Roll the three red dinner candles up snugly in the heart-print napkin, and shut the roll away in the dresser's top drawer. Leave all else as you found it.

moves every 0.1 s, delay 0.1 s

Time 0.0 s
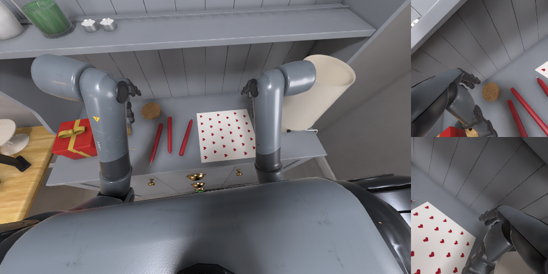C561 R541604345500600499486501599096t517487622i529606624m506607625r482607621e553619261 L435592330500600500514500401096t517513622i529394623m506393625r482393621e429615255

hold
B496500501
B485500505
B471500511
B457499516
B447499519
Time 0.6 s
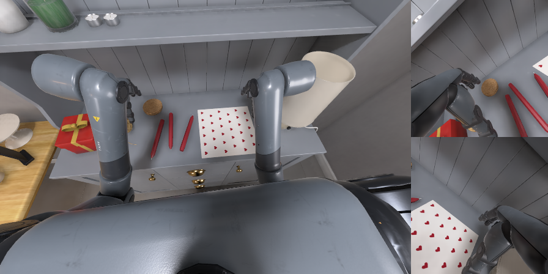C562 R541605344500600498486502599096t517487622i529606623m506607625r482607621e553619261 L435593329500600499514499401096t517513622i529394623m506393625r482393621e429615256

B441499520
B441499520
B443499520
L500501502 B448499518
B459499514
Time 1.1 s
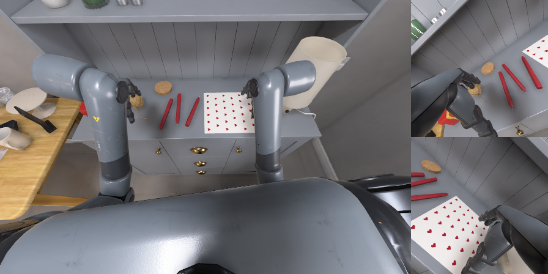C561 R541604345500600499486501599096t517487622i529606623m506607625r482607621e553619264 L435592330500600500514500401096t517513622i529394623m506393625r482393621e429616259

B472500509
B487500503
hold
hold
hold
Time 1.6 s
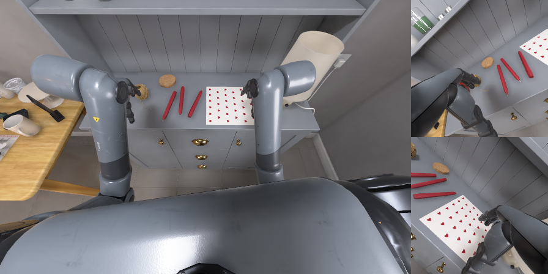C562 R541605345500600499486501599096t517487622i529606623m506607625r482607621e553619261 L435592330500600500514500401096t517513622i529394623m506393625r482393621e429616255

L500499498
hold
hold
hold
hold
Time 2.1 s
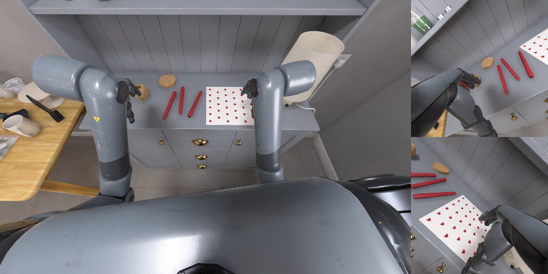C561 R541604345500600499486501599096t517487622i529606623m506607625r482607621e553619261 L435592330500600500514500401096t517513622i529394623m506393625r482393621e429616256

R500496500e500496500 L500496500e500496500
R500488499e500488500 L500488499e500488500
R500480499e500481500 L500480499e500481500
R500478500e500478500 L500478500e500478500
R500479500e500478499 L500479500e500478499
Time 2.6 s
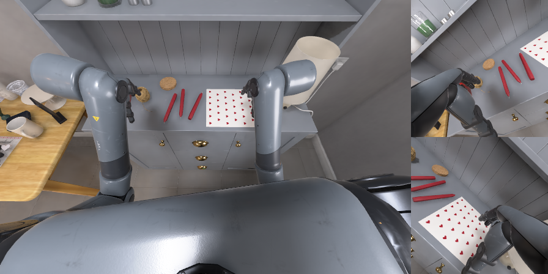C561 R541604345500600499486501599096t517487622i529606623m506607625r482607621e553621261 L435592330500600500514500401096t517513622i529394623m506393625r482393621e429617256

R500484500e500483498 L500485500e500483498
L500493500
hold
hold
hold
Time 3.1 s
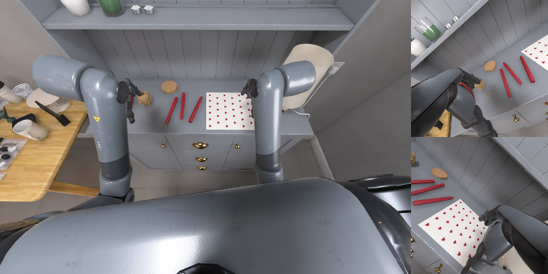C561 R541605345500600499486501599096t517487622i529606623m506607625r482607621e553619261 L435592330500600500514500401096t517513622i529394623m506393625r482393621e429616255

hold
R488503504500495500500t500502501i500498501m500497500r500497500e512499502 L490500506500502500500t500498501i500502501m500503500r500503500e485496500
R473507508500490500500t500508502i499492501m500492500r501492500e525497506 L479502514500504500500t500492502i499508501m500508500r501508500e477494501
R458511513500484500500t500511501i499489501m500488500r501488500e534494513 L467504523500507500500t500489501i499511501m500512500r501512500
R448515516500480500500t500511501i499488500m500488500r501489500e523493518 L461505528500508500500t500489501i499512500m500512500r501512500
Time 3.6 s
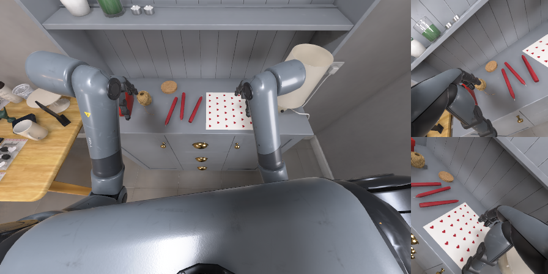C561 R534607347500600499476501597092t517492623i528600625m506602625r483601621e558619263 L429593334500600499510499400092t517508623i528400625m506398625r483399621e424614256

R444517518500478500500t500512500i499489500m500488500r501488500e503495520 L467503524501507500500t500488500i499511500m500512500r501512500
R441517518501477501500t500512500i499488500m500488500r501488500e494495523 L476502517501505500500t500488500i499512500m500512500r501512500
R440516517501477501500t500512500i499488500m500488500r501488500e500491529 L487501508t500488500i499512500m500512500r501512500
R440517517500477501500t500511500i499488500m500488500r501488500e497488531 Lt500489500i499512500m500512500r501512500
R443517517500478501500t500511500i499488500m500488500r501488500 Lt500489500i499506500m500511500r501510500
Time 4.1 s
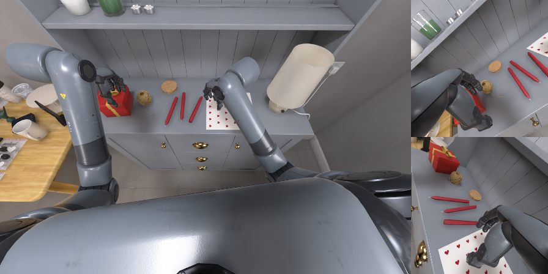C561 R504615356502600499440502580055t517510624i527581625m506582625r484582621e563615275 L416594343500600500500500400055t517490624i527419625m506418625r484418621e419611260

R441516517501477501500t500510500i500495500m500495500r500495500 L501500500i500505500m500505500r500505500
R440516517501477501500t500503500i500496500m500495500r500495500e487481536 Lt500498500i500504500m500503500r500503500
R439516518501477501500t500502500e486476539 Lt500502500i500501500
R441517518501477502500i500498500m500499500e482470540 Lt500497500i500503500m500503500
R441517517500477502500t500506499i500495499m500498499e477463540 Lt500498500i500501500m500501500
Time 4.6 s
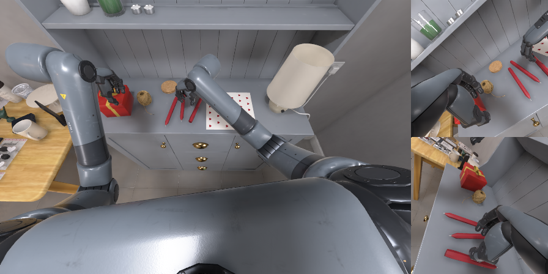C561 R473625365501600499413502549036t517520624i526572625m506572625r485572621e555605294 L416594343500600500500500400040t517483624i526426625m506426625r485426621e418611260

R444519517501478501500t500501500i500499500m500499500e471459537 Lt500496500i500503500m500501500
R449520518501481501500t500505499i500497500m500497500e461460529 Lt500499500i500499500m500499500
R468521516501488502500t500499500i500502500m500500501e466474515 Li500499500
R485520513501494502500 Lt500501500
R497513507i500502500m500501500
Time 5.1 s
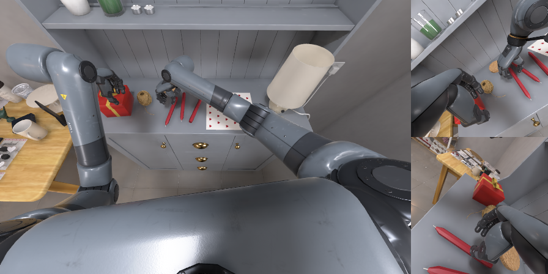C562 R450636374501600499402501519030t517523623i526570624m506571625r485572621e538586310 L417595343500600500500500400036t517479624i526426625m506426625r485426621e419611259

hold
hold
hold
hold
hold
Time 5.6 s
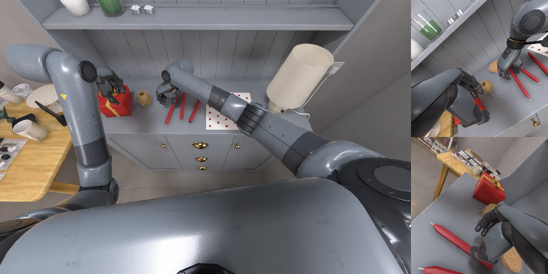C561 R449638375500600500402500518033t517522623i526571625m506571625r485572621e535585310 L416594343500600500500500400037t517480624i526426625m506426625r485426621e418611259

R501511500
R502521499500501500500
R502521499
R500515500
R500513500
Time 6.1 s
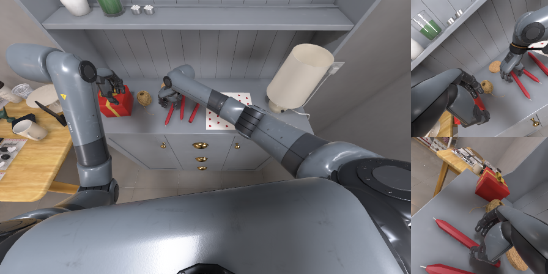C561 R449645375500600500402500519033t517522623i526571625m506571625r485572621e534586309 L416594343500600500500500400037t517480624i526426625m506426625r485426621e418611259

R500513500
R500512500
R500511500
R500507500
hold
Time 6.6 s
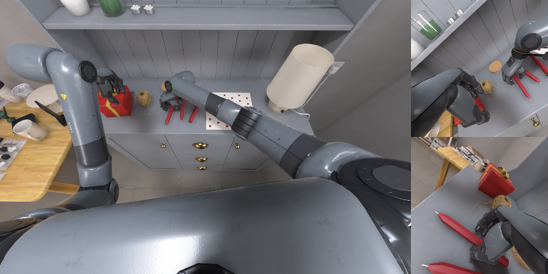C561 R449652375500600500402500519033t517522623i526571625m506571625r485572621e531586308 L416594343500600500500500400037t517480624i526426625m506426625r485426621e418611259

hold
hold
R501502500
R500504500
R500503500
hold
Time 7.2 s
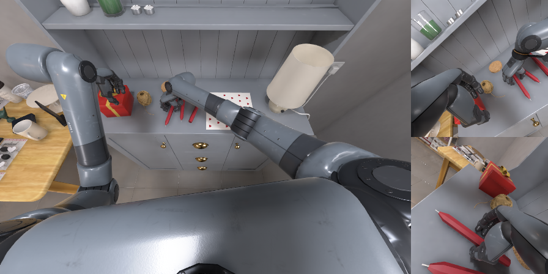C561 R449653375500600500402500519033t517521623i526571625m506571625r485572621e531586308 L416594343500600500500500400037t517480624i526426625m506426625r485426621e418611259

hold
R500499500
R500498500
R500498500
hold
hold
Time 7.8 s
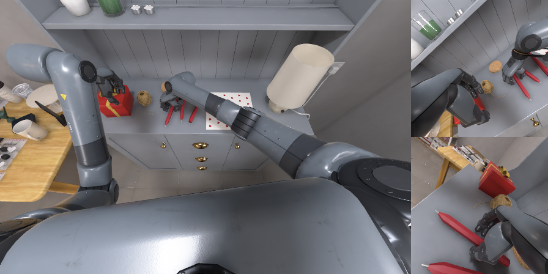C561 R449652375500600500402500519033t517522623i526571625m506571625r485572621e531586308 L416594343500600500500500400037t517480624i526426625m506426625r485426621e418611259

Rt500502500i500498500m500497500r500497500
Rt500505500i500496500m500495500r500495500
Ri500495500m500495500r500495500
Rt500504500i500495500m500495500r500494500
Rt500503500i500495500m500495500r500494500
Rt500503500i500495500m500495500r501494500
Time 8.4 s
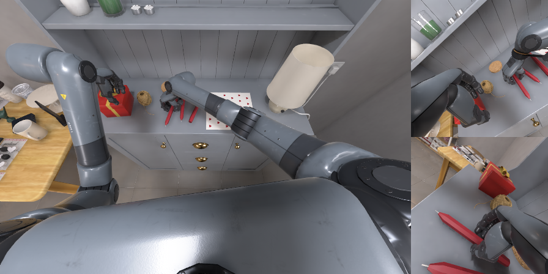C561 R449652375500600500402500519022t517527623i525566625m506565625r486565621e531586308 L416594343500600500500500400037t517480624i526426625m506426625r485426621e418611259

Rt500503500i500495500m500495500r501494500
Rt500499500i500495500m500497500r500497500
Ri500497500m500500499r500500499
Rt500506499m500499499r500498499
Rt501513497i500497498m500497498
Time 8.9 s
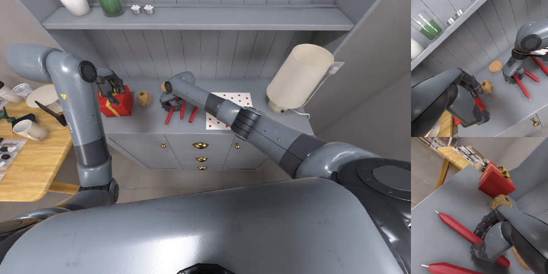C561 R449652375500600500402500519019t517526624i525560625m506561624r486560621e531586308 L416594343500600500500500400037t517480624i526426625m506426625r485426621e418611259

Rt501516496i500495498m500496499r500499500
R500498500r500498499
R500491500t501513497i499493498m500495499
R500482500
R501475500
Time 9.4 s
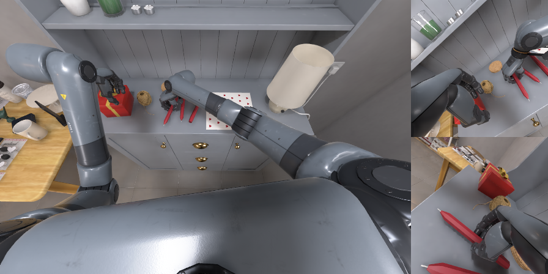C562 R449650375500600500402500519016t517529623i525561625m506561625r486559621e532587308 L416594343500600500500500400037t517480624i526426625m506426625r485426621e418611259

R501472499
R500475499
R500481500
R500489500
hold
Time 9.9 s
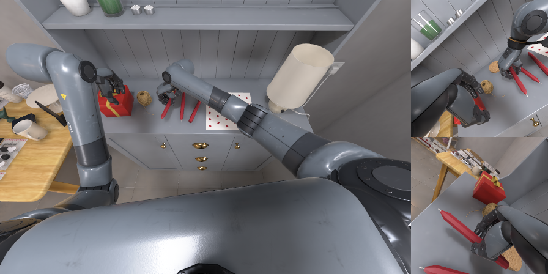C561 R449637375500600500402500519016t517529623i525561625m506561625r486559621e536586310 L416594343500600500500500400037t517480624i526426625m506426625r485426621e418611259

hold
R514500497500506500500e520508499
R529500494500513500500e539518494
R546502490500520500500e551527485
R556502488500525500500
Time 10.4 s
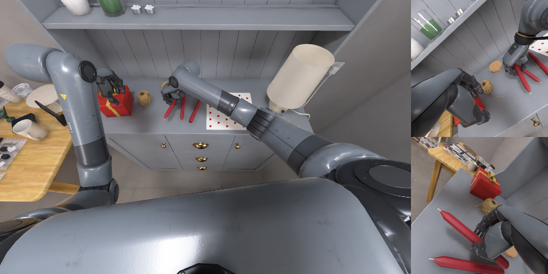C562 R458637373500600500405500532016t517529623i525561625m506561625r486559621e545589309 L417595343500600500500500400037t517480624i526426625m506426625r485426621e419611259

R562502487499528500500
R561501487499528501500
R562502487500528500500
R562503487500529499500
R562502488499529500500
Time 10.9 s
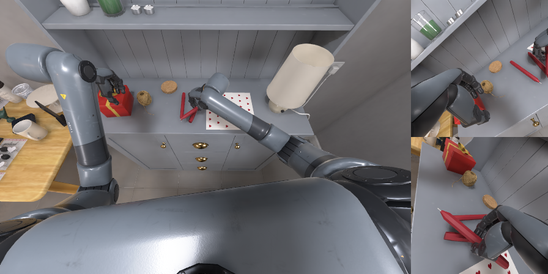C562 R490638367500600501433499574016t517529623i525561625m506561625r486559621e571603292 L416594343500600500500500400037t517480624i526426625m506426625r485426621e418611259

R563502488499528500500
R564502488499529499500
R561503488499528499500
R552507490500524499500
R541511492500519499500
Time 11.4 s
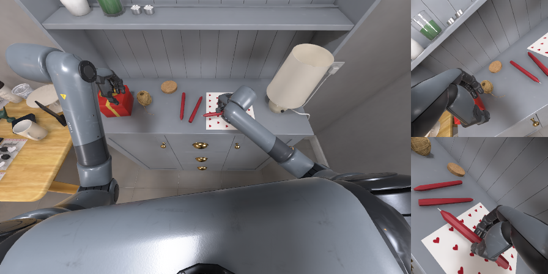C561 R523639360499600500478500598016t517529623i525561625m506561625r486559621e585609271 L416594343500600500500500400037t517480624i526426625m506426625r485426621e418611260

R527517495499512499500
R513522498499506499500
R504523500t500513497m500495498r500499500
R501521500500501500500
R500512500
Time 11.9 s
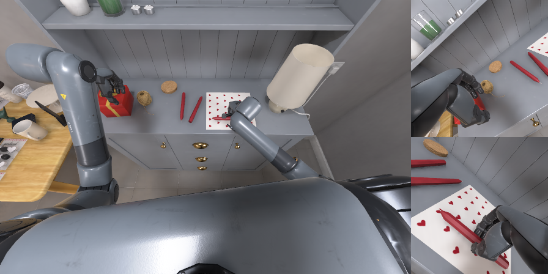C562 R532649359500600500494500600016t517529624i525561625m506561625r486559621e587611262 L416594343500600500500500400037t517480624i526426625m506426625r485426621e418611259

R500504500t500509497i500495498m500496498r500499500
R500500500t500503499i500498499m500499499
Rt500499500i500501500m500501500r500501500
Rt500499500i500502500m500502500r500502500
Rt500499500i500502500m500502500r500503500
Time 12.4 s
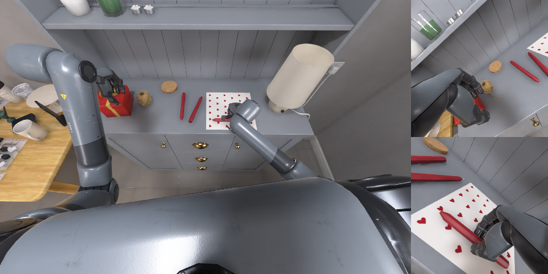C561 R532651359500600500494500600018t517527624i525562625m506562625r486560621e586611261 L416594343500600500500500400037t517480624i526426625m506426625r485426621e418611259

Rt500498500i500503500m500503500r500503500
Rt500496500i501506500m500506500r499507500
Rt500497500
Rt500499500i500503500
Rt500501500r500502500
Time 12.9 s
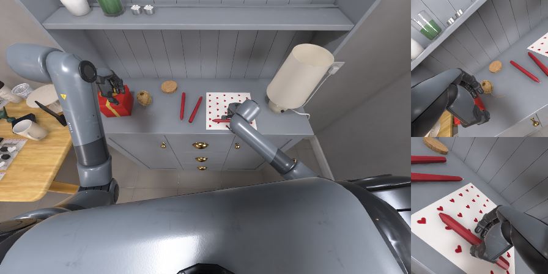C561 R532651359500600500494500600028t517524624i525568624m506568625r486567621e586611261 L416594343500600500500500400037t517480624i526426625m506426625r485426621e418611259

R500498500
R500487500
R497476501500498500500t500498500i500502500m500503500r500503500
R485474505500490500500t500497500i500503500
R470480511500481500500
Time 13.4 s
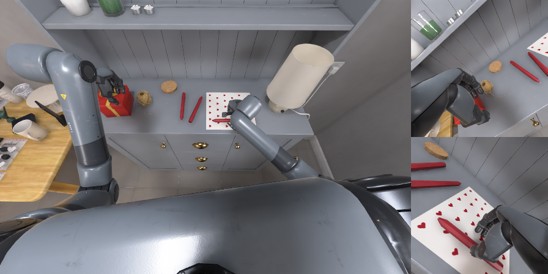C561 R531645359500600500491500600029t517524624i526569625m506570625r485570621e587611263 L416594343500600500500500400037t517480624i526426625m506426625r485426621e418611260

R458489516500473500500r500501500
R452496519500469500500
R450498519500467500500
R449498519500467500500
R449499519501467500500
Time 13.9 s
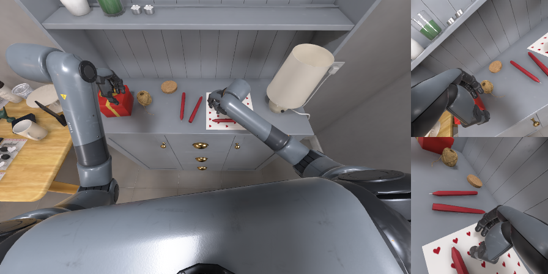C562 R508640368501600499442501582033t517522624i526571625m506571625r485572621e583605281 L416594343500600500500500400037t517480624i526426625m506426625r485426621e418611259

R448499519501467501500
R448499519500467501500
R449499520500467500500
R450499520500468500500
R451498518500469501500
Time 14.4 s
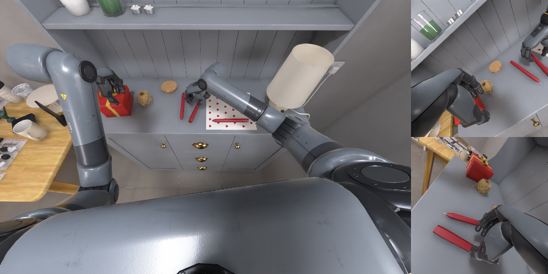C562 R481640378501600500406501534033t517522624i526571625m506571625r485572621e566594304 L416594343500600500500500400037t517480624i526426625m506426625r485426621e418611259

R458498515500474501500
R468498511501480501500
R483499505501489501500
hold
hold
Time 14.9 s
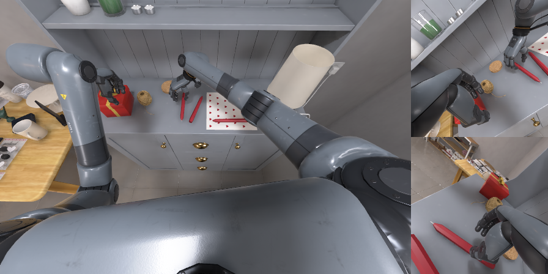C562 R465640384500600500400500499033t517522624i526571625m506571625r485572621e539578315 L417595343500600500500500400037t517480624i526426625m506426625r485426621e419611259

R502500501
hold
R499500500
R499501499
R500509500
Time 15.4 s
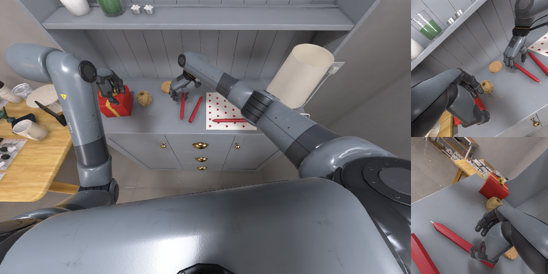C562 R464640384500600500400500499033t517522624i526571625m506571625r485572621e538578315 L416594343500600500500500400037t517480624i526426625m506426625r485426621e418611259

R500518500500499500500
R499521500
R498519500
R498516500500499500500
R499515499e468479498
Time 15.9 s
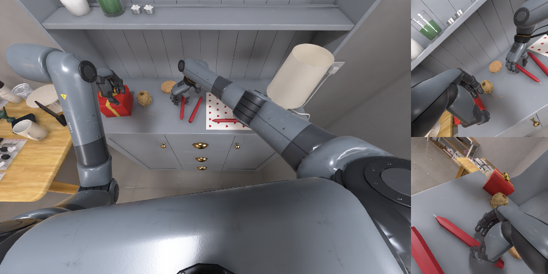C562 R464649384500600500400500498033t517522624i526571625m506571625r485572621e532576314 L416594343500600500500500400037t517480624i526426625m506426625r485426621e418611259

R500508500e476481498
R501502501
hold
Rt500503500i500498500m500497500r500498500
Rt500506500i500495500m500495500r500495500
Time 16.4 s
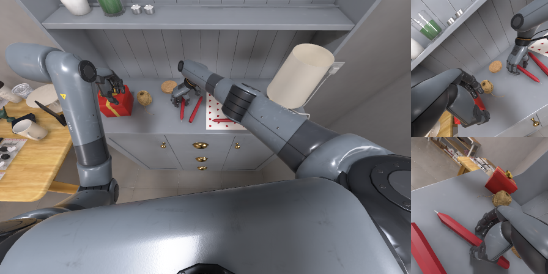C562 R464652384500600500400500497033t517522624i526571625m506571625r485572621e523570313 L416594343500600500500500400037t517480624i526426625m506426625r485426621e418611260

Rm500495500
Rt500505500i500495500m500495500r500495500
Rt500504500i500495500m500495500r500495500
Rt500504500i500495500m500494500r500495500
Rt500504500i500495500m500497500r500495500
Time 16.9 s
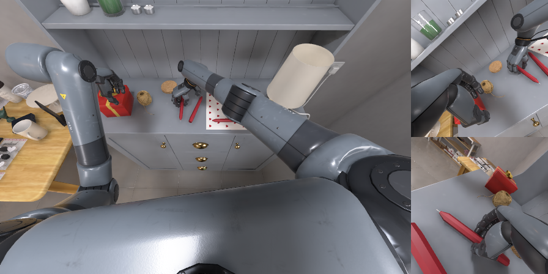C561 R464652384500600500400500497019t517529624i525564625m506564625r486564621e523570313 L416594343500600500500500400037t517480624i526426625m506426625r485426621e418611260

Rt500503499i500499499m500499499r500495500
Rt501508498i500497499m500498499
Rt501513496i500495498m500497498r500498499
R500499501t501514496i499494498r500498499
R500493501t501514496i499493498m500496499e520509504
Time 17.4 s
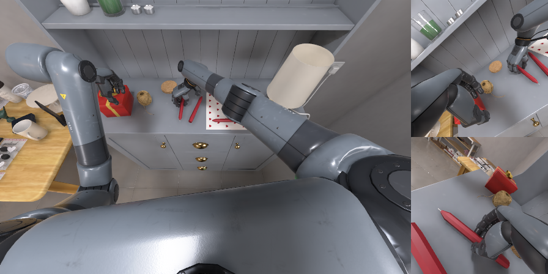C561 R464652384500600500400500497016t517530624i525563624m506562624r486560621e523570313 L416594343500600500500500400037t517480624i526426625m506426625r485426621e418611260

R500485500m500496499e534514506
R502479499
R501474499
R500475499
R500479499
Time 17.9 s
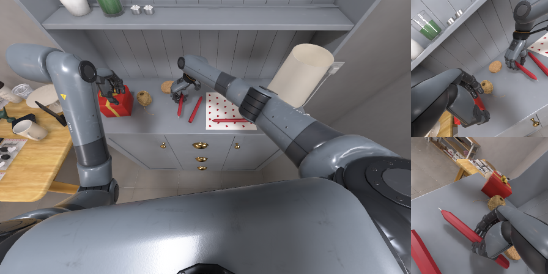C562 R464642384500600500400500497015t517530623i525563624m506562625r486560621e535575316 L416594343500600500500500400037t517480624i526426625m506426625r485426621e418611259

R500486500
hold
R500498500
hold
hold
R507500498500505499500
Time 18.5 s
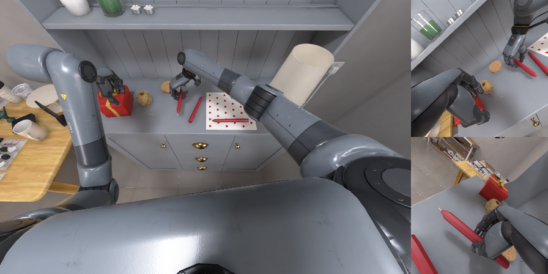C562 R464637384499600500400499497015t517530623i525563624m506562625r486560621e539574317 L416594343500600500500500400037t517480624i526426625m506426625r485426621e418611259

R519501496500513499500
R532502493500520500500
R540501490500524501500
R543501489500526501500e559516482
R542501489500527501500
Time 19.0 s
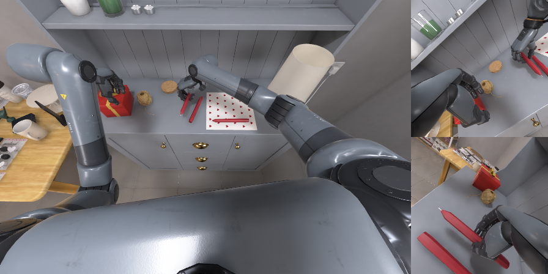C562 R476638381500600500403500524015t517530623i525563624m506562625r486560621e560582313 L416594343500600500500500400037t517480624i526426625m506426625r485426621e418611259

R541502489499528500500
R541501489499528500500
R543501490500528500500
R543501490500528500500
R543502491499528500500
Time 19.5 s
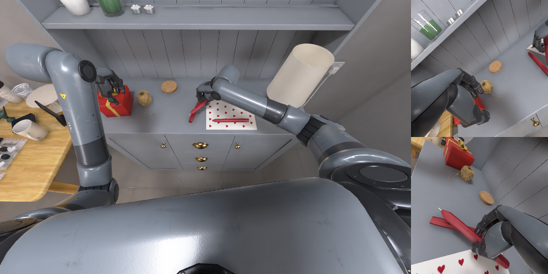C562 R499638376500600500427500568015t517530623i525563624m506562625r486560621e584589300 L416594343500600500500500400037t517480624i526426625m506426625r485426621e418611260

R542502491499527500500
R542502491500527500500
R542502491500528500500
R539505491499525500500
R533510493499521499500
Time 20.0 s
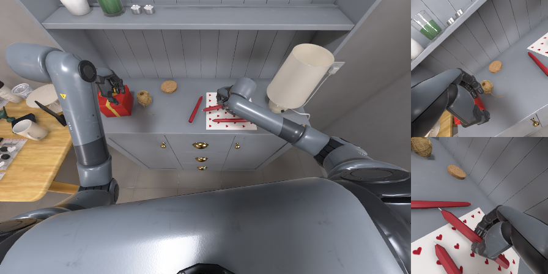C562 R522639371499600500470499595016t517530624i525563624m506562625r486560621e595594285 L416594343500600500500500400037t517480624i526426625m506426625r485426621e418611260

R522516495500515499500
R511521497500508500500
R504522499499504500500
R502521500
R500515500500500499500t500513496
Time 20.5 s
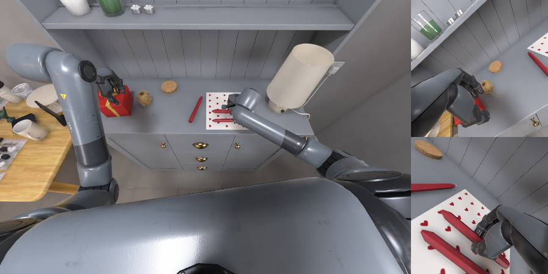C561 R532647369499600500494500600016t517530623i525563624m506562625r486560621e596598278 L416594343500600500500500400037t517480624i526426625m506426625r485426621e418611260

hold
R500501500t500506498i500497499m500498499r500499500
Rt501500500i500501500m500501500r500501500
Rt500499500
Rt500499500i500502500m500502500r500502500
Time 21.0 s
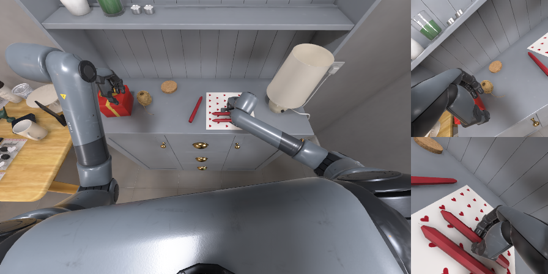C561 R532651369500600500494500600017t517530623i525563624m506563625r486561621e595600277 L416594343500600500500500400037t517480624i526426625m506426625r485426621e418611260

Rt500498500i500502500m500502500r500502500
Rt500497500i500503500m500504500r500504500
Rt500496500i500503500m500504500r500505500
Rr499506500
Rt500499500r500504500
